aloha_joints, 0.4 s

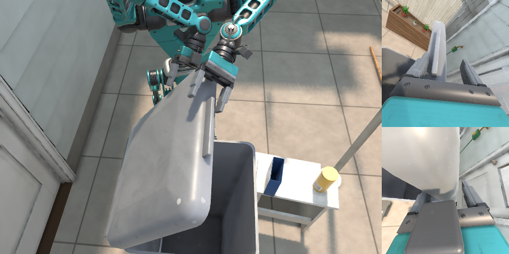R joints 148 3 -119 116 -87 85 -94, 422 -70 1163, 70 -43 -57, -4 -82 57, 79. L joints 143 15 -130 91 58 -19 -55, 604 -27 1299, 83 -50 -27, -28 -77 57, 77. Torso joints 215. Camera 1102 -142 1919, -56 8 -82, 17 99 -2
[2.488, 0.267, -2.264, 1.594, 1.016, -0.328, -0.959, 0.82, 2.576, 0.060, -2.069, 2.032, -1.513, 1.492, -1.644, 0.84, 0.215]

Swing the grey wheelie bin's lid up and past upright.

[2.541, 0.334, -2.139, 1.543, 1.483, -0.434, -1.517, 1.00, 2.642, 0.424, -2.042, 2.215, -1.595, 1.496, -1.664, 0.83, 0.216]
